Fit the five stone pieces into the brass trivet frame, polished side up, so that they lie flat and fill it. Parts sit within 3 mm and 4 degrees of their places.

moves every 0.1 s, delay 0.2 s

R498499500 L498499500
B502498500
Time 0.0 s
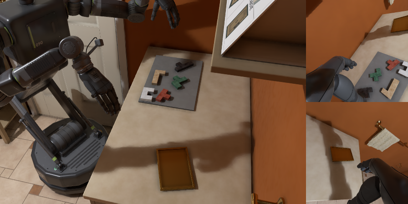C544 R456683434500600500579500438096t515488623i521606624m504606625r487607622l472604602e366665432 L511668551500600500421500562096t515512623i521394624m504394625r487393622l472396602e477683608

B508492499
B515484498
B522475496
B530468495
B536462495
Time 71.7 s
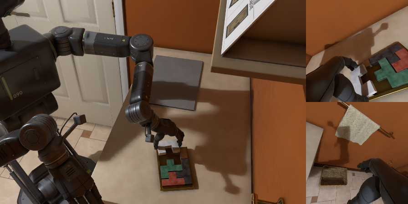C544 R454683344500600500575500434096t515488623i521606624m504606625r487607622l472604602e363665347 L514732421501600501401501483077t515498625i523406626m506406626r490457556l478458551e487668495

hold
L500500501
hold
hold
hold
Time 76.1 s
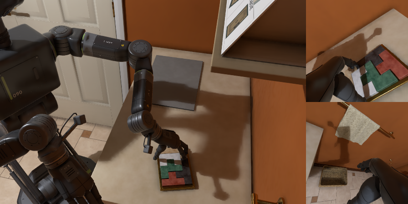C544 R454683344500600500575500434096t515488623i521606624m504606625r487607622l472604602e363665347 L515738415502600500400502493096t515511624i524396625m506396626r490460566l478461560e486671490

L499497501
L499494501
L499487501
L498480502
L491472507
L484466513e503482514
L477463518e503479518
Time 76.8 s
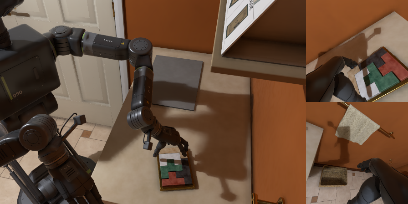C544 R454683344500600500575500434096t515488623i521606624m504606625r487607622l472604602e363665347 L515732415502600500400502493096t515511624i524396625m506395626r490460566l478461560e486669491

L474464521
L475467521
L478471518501500500500
L483479513
L489486508
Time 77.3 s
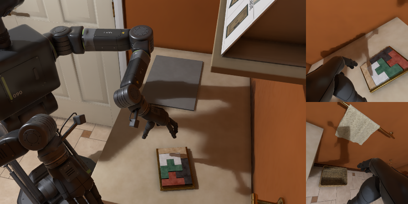C544 R453682344500600500575500434096t515488623i521606624m504606625r487607622l472604602e363665347 L504715425502600500400502493096t515511624i524396625m506395626r490460566l478461560e487660501

L495493505
hold
hold
L499499500
hold
hold
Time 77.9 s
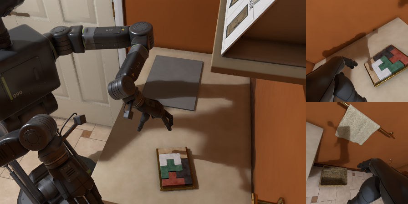C544 R454683344500600500575500434096t515488623i521606624m504606625r487607622l472604602e363665347 L500710428502600501400502493096t515511624i524396625m506395626r490460566l478461560e488658504

hold
L498499500
hold
hold
hold
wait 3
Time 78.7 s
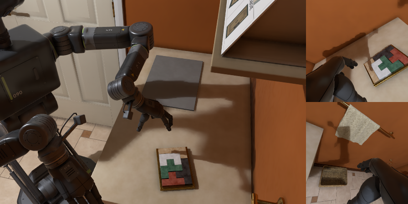C544 R454683344500600500575500434096t515488623i521606624m504606625r487607622l472604602e363665347 L500710428502600501400502493096t515511624i524396625m506395626r490460566l478461560e487658504

hold
hold
hold
hold
hold
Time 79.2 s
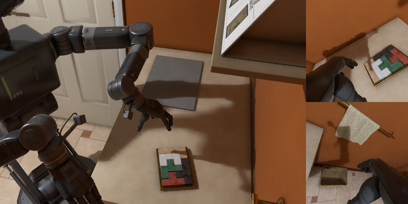C544 R454683344500600500575500434096t515488623i521606624m504606625r487607622l472604602e363665347 L500710428502600501400502493096t515511624i524396625m506395626r490460566l478461560e487658504

done
